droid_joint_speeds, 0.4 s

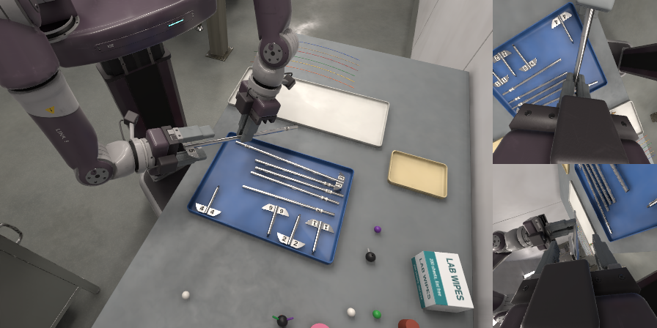R joints 9 54 25 93 -96 -71 102, 438 -34 194, 9 94 -33, -10 -33 -94, 65. L joints -6 35 31 89 41 31 -126, 448 71 163, -3 -33 -94, -100 9 0, 9. Torso joints 884. Base. Camera 829 -187 717, -46 32 -83, 57 82 0

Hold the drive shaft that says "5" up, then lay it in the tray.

[0.00, 0.00, 0.00, 0.00, 0.00, 0.00, 0.00, 0.00, 0.00, 0.00, 0.00, 0.00, 0.00, 0.00, 0.00, 1.00, 0.000, 0.000, 0.000, 0.000]
